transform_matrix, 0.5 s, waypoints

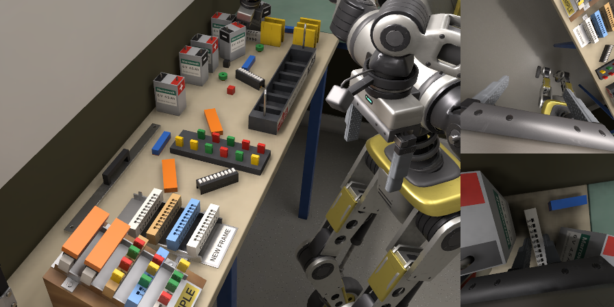R 117 -773 888, 3 -30 -95, -60 -77 23, 25. L 298 272 1221, 0 0 -100, 0 -100 0, 110. Base. Camera 688 782 1735, -24 -73 -64, -95 32 0
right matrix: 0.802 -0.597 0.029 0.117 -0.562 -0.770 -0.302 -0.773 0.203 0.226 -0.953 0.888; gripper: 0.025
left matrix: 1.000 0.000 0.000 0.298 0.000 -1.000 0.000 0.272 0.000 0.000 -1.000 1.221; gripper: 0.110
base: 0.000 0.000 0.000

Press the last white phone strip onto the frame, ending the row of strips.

right matrix: 0.802 -0.597 0.029 0.119 -0.562 -0.770 -0.302 -0.774 0.203 0.226 -0.953 0.922; gripper: 0.000
